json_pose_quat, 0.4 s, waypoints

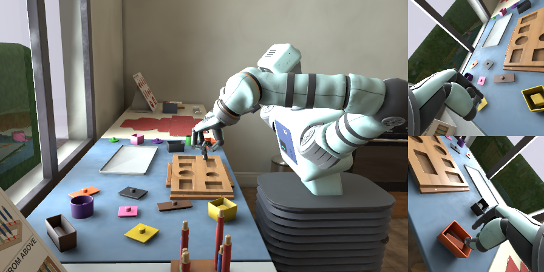R 394 -357 888, 0 0 -100, 93 37 0, 11, tips 13 22 104, 13 56 105, 5 36 62. L 475 353 1002, 0 0 -100, -87 50 0, 0, tips 18 -37 68, 15 -40 105, 5 -37 63. Base. Camera 536 1065 1247, -7 -96 -26, -100 6 5
{"right": {"position": [0.394, -0.357, 0.888], "rotation": [0.001, -0.561, -0.828, 0.002], "gripper": 0.011, "thumb": [0.013, 0.022, 0.104], "index": [0.013, 0.056, 0.105], "middle": [0.005, 0.036, 0.062]}, "left": {"position": [0.475, 0.353, 1.002], "rotation": [0.000, -0.501, 0.865, 0.002], "gripper": 0.000, "thumb": [0.018, -0.037, 0.068], "index": [0.015, -0.040, 0.105], "middle": [0.005, -0.037, 0.063]}, "base": [0.000, 0.000, 0.000]}

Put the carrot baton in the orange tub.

{"right": {"position": [0.469, -0.348, 0.963], "rotation": [-0.003, -0.505, -0.863, -0.004], "gripper": 0.012, "thumb": [0.013, 0.023, 0.104], "middle": [0.005, 0.036, 0.061]}, "left": {"position": [0.605, 0.326, 0.955], "rotation": [0.001, -0.588, 0.809, 0.000], "index": [0.014, -0.040, 0.105]}}
